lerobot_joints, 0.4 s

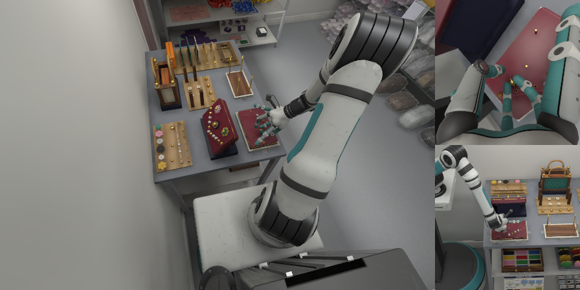R joints 37 38 115 46 54 32, 478 -132 81, 17 60 -78, -21 -75 -62, 24, tips 0 -20 145, 109 -35 133, 12 14 146, -13 17 146, -105 -34 136. Torso joints 755. Base. Head -12 60. Camera 7 171 825, 49 -10 -87, -21 -98 0
{"j1.pos": 37.0, "j2.pos": 37.5, "j3.pos": 114.8, "j4.pos": 46.0, "j5.pos": 54.1, "j6.pos": 32.1, "grip.pos": 15, "thumb_x.pos": 0.0, "thumb_y.pos": -19.8, "thumb_z.pos": 145.5, "index_x.pos": 109.0, "index_y.pos": -35.3, "index_z.pos": 132.8, "middle_x.pos": 12.0, "middle_y.pos": 14.5, "middle_z.pos": 146.0, "ring_x.pos": -13.4, "ring_y.pos": 17.0, "ring_z.pos": 146.0, "little_x.pos": -105.5, "little_y.pos": -34.2, "little_z.pos": 135.7, "t1.pos": 755.3, "forward.pos": 0.0, "left.pos": 0.0, "turn_left.pos": 0.0, "pan.pos": -11.8, "tilt.pos": 60.0}

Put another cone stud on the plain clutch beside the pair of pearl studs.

{"j1.pos": 28.9, "j2.pos": 31.5, "j3.pos": 119.5, "j4.pos": 34.5, "j5.pos": 39.3, "j6.pos": 47.8, "grip.pos": 14, "thumb_x.pos": 0.0, "thumb_y.pos": -20.5, "thumb_z.pos": 145.2, "index_x.pos": 109.4, "index_y.pos": -35.5, "index_z.pos": 132.6, "middle_x.pos": 10.6, "middle_y.pos": 13.9, "middle_z.pos": 145.4, "ring_x.pos": -11.9, "ring_y.pos": 16.6, "ring_z.pos": 146.4, "little_x.pos": -109.3, "little_y.pos": -35.2, "little_z.pos": 131.9, "t1.pos": 755.2, "forward.pos": 0.2, "left.pos": -0.1, "turn_left.pos": 0.0, "pan.pos": -11.8, "tilt.pos": 60.0}
